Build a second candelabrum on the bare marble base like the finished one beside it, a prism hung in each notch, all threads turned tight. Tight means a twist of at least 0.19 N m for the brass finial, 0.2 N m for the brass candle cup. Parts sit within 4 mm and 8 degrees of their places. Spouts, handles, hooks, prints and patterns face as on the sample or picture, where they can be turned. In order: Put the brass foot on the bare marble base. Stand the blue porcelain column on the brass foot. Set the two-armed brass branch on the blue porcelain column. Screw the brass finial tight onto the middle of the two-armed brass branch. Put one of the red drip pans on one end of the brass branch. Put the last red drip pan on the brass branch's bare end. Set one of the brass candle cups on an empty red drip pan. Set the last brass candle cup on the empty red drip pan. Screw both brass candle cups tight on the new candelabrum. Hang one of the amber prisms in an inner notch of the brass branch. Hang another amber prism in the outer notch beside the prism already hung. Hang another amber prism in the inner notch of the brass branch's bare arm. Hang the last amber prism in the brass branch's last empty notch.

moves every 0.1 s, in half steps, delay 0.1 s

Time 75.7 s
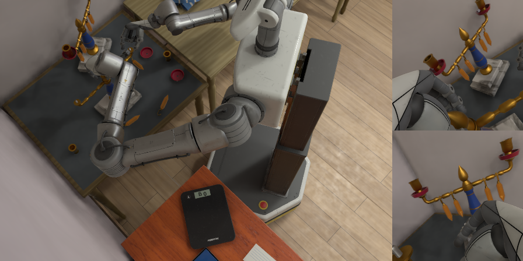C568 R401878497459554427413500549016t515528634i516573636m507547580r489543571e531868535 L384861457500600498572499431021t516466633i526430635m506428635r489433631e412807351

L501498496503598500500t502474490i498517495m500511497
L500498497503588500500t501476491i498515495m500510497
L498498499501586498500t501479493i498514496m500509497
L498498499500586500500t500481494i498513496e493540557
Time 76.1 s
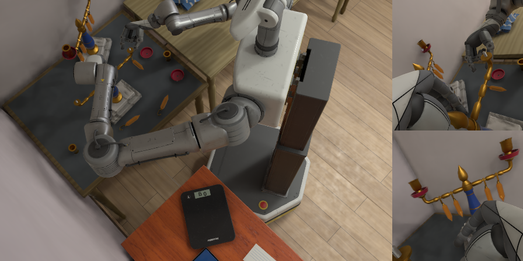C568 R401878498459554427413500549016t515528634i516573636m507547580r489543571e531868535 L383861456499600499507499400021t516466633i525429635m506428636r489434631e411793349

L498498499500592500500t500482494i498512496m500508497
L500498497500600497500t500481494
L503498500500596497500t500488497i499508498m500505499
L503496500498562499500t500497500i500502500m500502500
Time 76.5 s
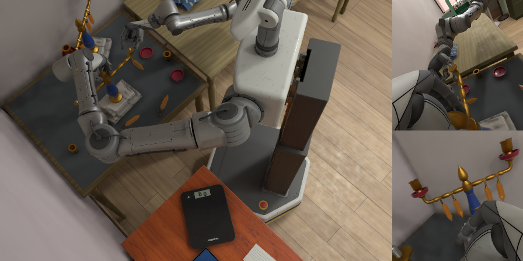C568 R401878498459554427413500549016t515528634i516573636m507547580r489543571e531868535 L383861456500600500435500424022t516467634i525429635m506428635r489434631e409801368

L503496500498526499500t500500499i500499500m500499500
L504498498500502500500t500500499r500499500
L504498498499480502500i500499500m500499500r500498500
L502498497499440502500t500499500i500499500m500499500r500498500
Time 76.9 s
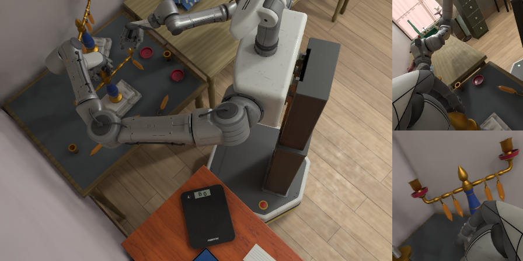C568 R401878498459554427413500549016t515528634i516573636m507547580r489543571e531868535 L383861456500600500422500437026t515470634i525428635m506427636r489434631e410801372

L502498497500408500500t500502500i500496500m500496500r500496500e503490408
L504498495502398501500t499507500i500493500m500494500r500491500
L504498495502402501500m500496500r500490500
L506498499503406500500i500498500e508492444
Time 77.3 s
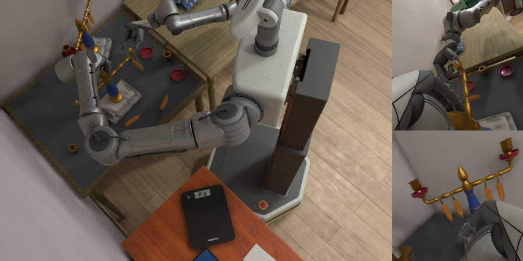C568 R401878498459554427413500549016t515528634i516573636m507547580r489543571e531868535 L383861456499600498469498405033t515472634i525424635m506423636r489428631e410798356

L507500500503410500500e513546462
L506500502502408501500t500500501e517590483
L503498500503398502500
L502498501502390504500
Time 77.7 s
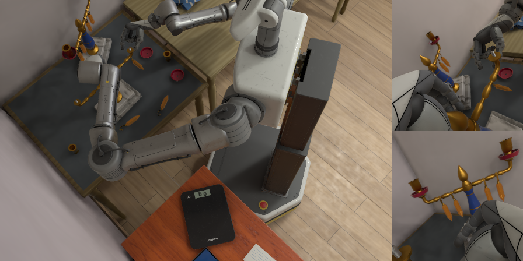C568 R401878498459554427413500549016t515528634i516573636m507547580r489543571e531868535 L383861456501600499536498407039t514477634i525422635m506422636r489421631e412805347

L503498502500388503500m501500500
L502498504499388502500t501496500i500503500m501504500r500503500
L502500501499388502500t501494500i500507500m500506500r500505500
L502498501498408503500t501494500i500505500m500506500r500505500e504524590
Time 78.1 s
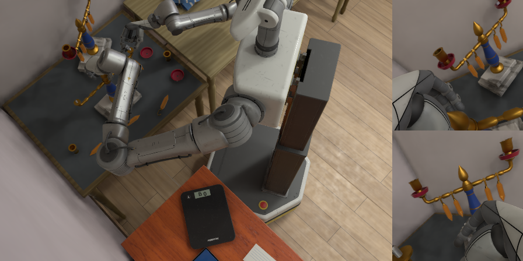C568 R401878498459554427413500549016t515528634i516573636m507547580r489543571e531868535 L383861457501600501596499472035t514475634i525424635m507424636r489423631e414821363

L503498500498446503500t501495500i500505500m500506500r500505500
Lt500499500i500501500m500501500r500506500
L502498494499500502500t501490497i499506498m500504498r500506500
L501498496500526500500t502476491i498514495m500508496
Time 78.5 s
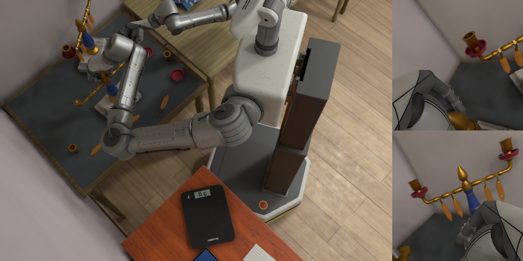C568 R401878498459554426413500549016t515528634i516573636m507547580r489543571e531868535 L383861457500600500600500506026t515470635i525428636m507427636r489429631e415822369

L502498497498566499500t503469488i498518494m499511496
L502498494500598500500t504466485i498520493m499511495
L502498494500610500500t504466485m500512496e496460410
L501498496500612500500t503467485
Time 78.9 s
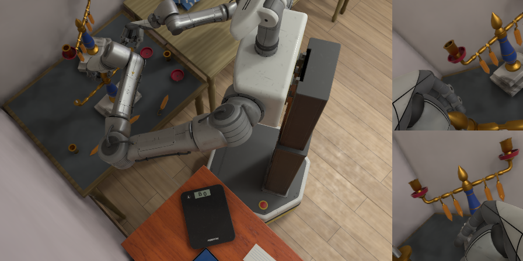C568 R401878498459554426413500549016t515528634i516573636m507547580r489543571e531868535 L383861457500600499593500464021t516467633i525430635m506429635r489433631e414819358

L501498496501614498500t503469487
L501498496502610497500t502472488i497517494m500511496e490430473
L500498497501600498500t502474490i497516495m499511496
L500498497501594498500t501476491i497515495m499510496
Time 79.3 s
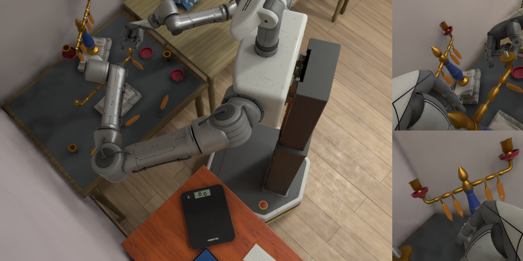C568 R401878497459554427413500549016t515528634i516573636m507547580r489543571e531868535 L383861456500600499537499407021t516466633i526430635m507428635r489433631e413806347

L500498497501594498500t501477492i498514496m500509497
L498498499501596498500t501478492
L500498500500600500500t501478492
L501496498500606500500t501480493i498513496m500508497
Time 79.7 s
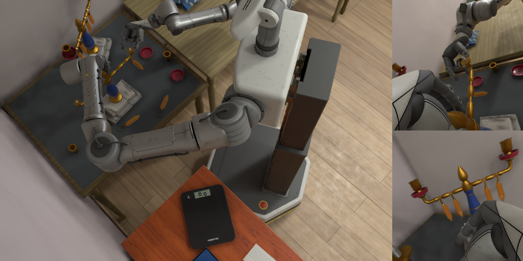C568 R401878498459554427413500549016t515528634i516573636m507547580r489543571e531868535 L383861456500600499468499405022t516467633i525429635m506428635r489433631e410801355

L503496500501582498500t500491498i499506499m500504499e497498599
L504496501500542497500t500501500i500499500m500501500
L504496498498514499500m500499500r500499500
Li500499500m500499500
